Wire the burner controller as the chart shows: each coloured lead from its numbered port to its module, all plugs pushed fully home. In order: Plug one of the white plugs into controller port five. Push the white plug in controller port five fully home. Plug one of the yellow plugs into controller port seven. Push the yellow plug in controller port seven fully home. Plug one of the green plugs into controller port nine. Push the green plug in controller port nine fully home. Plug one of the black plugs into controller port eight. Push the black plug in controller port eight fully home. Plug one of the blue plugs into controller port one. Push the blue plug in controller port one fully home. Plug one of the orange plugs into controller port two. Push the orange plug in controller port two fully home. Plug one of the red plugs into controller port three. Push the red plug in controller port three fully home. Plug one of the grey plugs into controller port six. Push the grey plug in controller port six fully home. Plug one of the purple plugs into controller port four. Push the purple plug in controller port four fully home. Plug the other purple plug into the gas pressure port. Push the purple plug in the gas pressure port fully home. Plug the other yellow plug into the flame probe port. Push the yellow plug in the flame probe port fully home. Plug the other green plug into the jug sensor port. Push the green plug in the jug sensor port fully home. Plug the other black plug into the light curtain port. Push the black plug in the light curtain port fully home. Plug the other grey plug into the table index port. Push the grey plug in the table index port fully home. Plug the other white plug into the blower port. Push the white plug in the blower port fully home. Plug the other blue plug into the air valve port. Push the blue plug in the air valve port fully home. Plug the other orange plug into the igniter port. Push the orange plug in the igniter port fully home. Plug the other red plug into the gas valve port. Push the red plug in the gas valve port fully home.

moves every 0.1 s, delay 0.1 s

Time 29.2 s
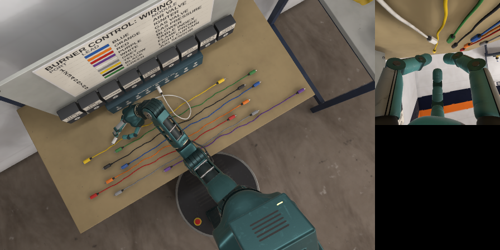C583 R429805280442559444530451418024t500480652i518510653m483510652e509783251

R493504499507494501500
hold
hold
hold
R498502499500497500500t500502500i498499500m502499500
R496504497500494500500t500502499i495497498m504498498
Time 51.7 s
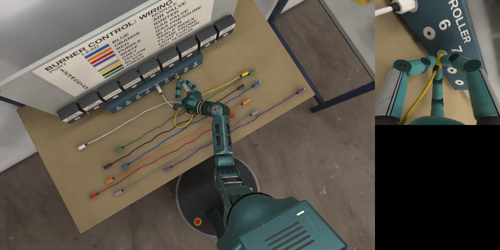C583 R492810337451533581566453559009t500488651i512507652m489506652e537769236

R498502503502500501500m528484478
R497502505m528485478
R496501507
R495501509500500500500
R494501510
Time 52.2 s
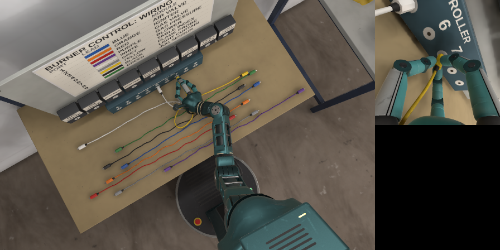C583 R492810338451530582567453558008t500489651i512507652m490506651e536769237

R494501512i471484478m528485479
R494501512m528485479
R495501509
R495501508
R498501503
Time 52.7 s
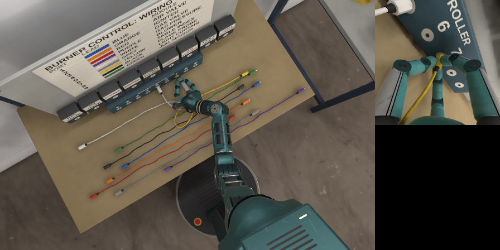C583 R491810339451530582567453558008t500489651i512507651m490506651e536769239

R501501498
R502501498
R501501498
R501501498
hold
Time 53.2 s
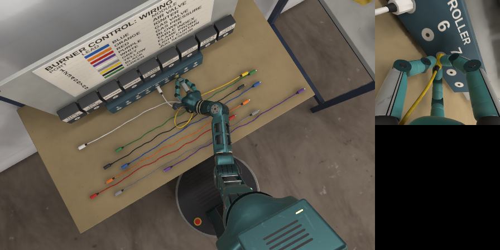C583 R491810339451530582567452557008t500489651i512507651m490506651e536769237

Rt500516491i477487485m522487485
Rt500506497i492495496m508495496
R501501497t500499500i501500500m499500500
R502501497t500499500
R502501496t500499499i501500499m499501499
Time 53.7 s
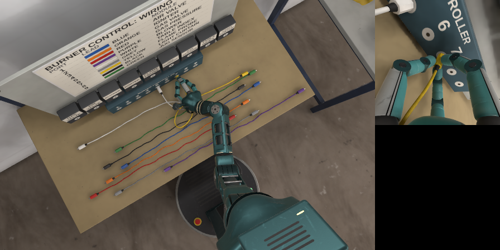C583 R492810338451530582567453558012t500487652i514508653m488507652e536769237

R502500496t500498500i500500499m498501500
R502500496t500495500i502501499m495503500
Rt500494501i503502500
Rt500495501
Ri501501501m498501501
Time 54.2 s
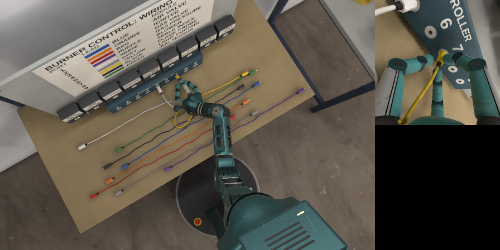C583 R493811337451530582567453558022t500482652i518510652m484509652e537770236

hold
R501498499t500499500
R504490493500499500500
R509481484501498500500
R515476471502495500500
R517477459503490500500
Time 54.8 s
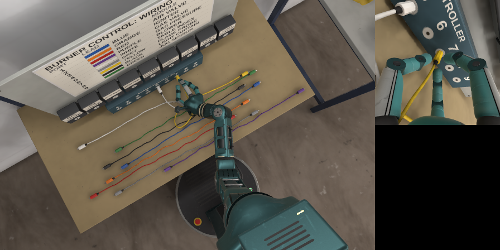C583 R494807334450530581566452558025t500479652i518511653m482510653e537770232

R510481454503484499500
R499487457502479498500
R481496472498475496500
R465502486494472493500
R449504495491470489500
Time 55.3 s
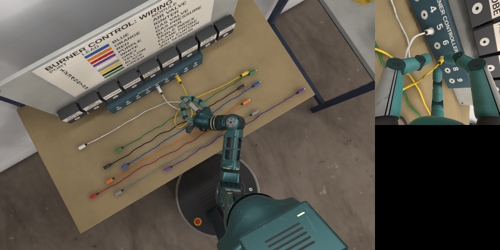C583 R496799313429530564545449574025t500479652i518511653m482510653e538771224

R440504495491471487500
R439504484494474488500
R443504469498477491500
R451506454501479496500
R458507446502481500500
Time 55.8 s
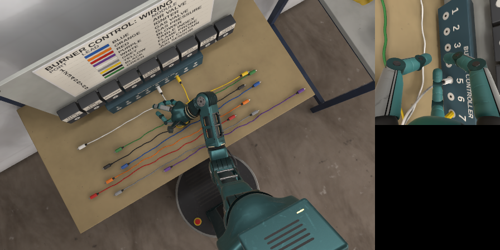C583 R467802304417551522496454589025t500479652i518511653m482510653e531767243

R461510444500482500500
R460511448499482498500
R463510456498482497500
R468508463498484496500
R477505472497486496500
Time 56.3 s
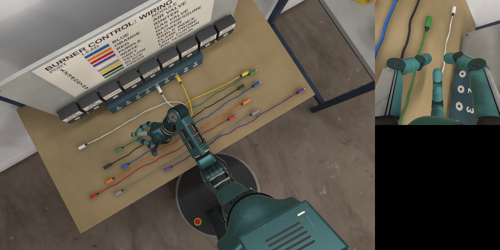C583 R446807277415553495466455583025t500479652i518511653m482510653e525768239

R485501480498489498500
R493500490499494499500
hold
hold
hold
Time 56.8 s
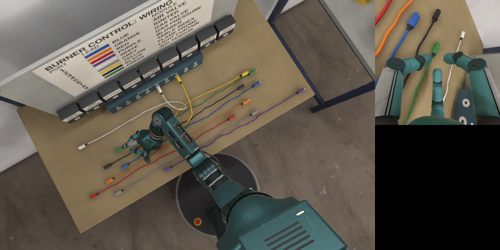C583 R439808267420556481452458577025t500479652i518511653m482510653e519766241

R493501499499496500500
R486503498500491500500
R480506498500486500500
R479509498500484500500
R480510498500485500500
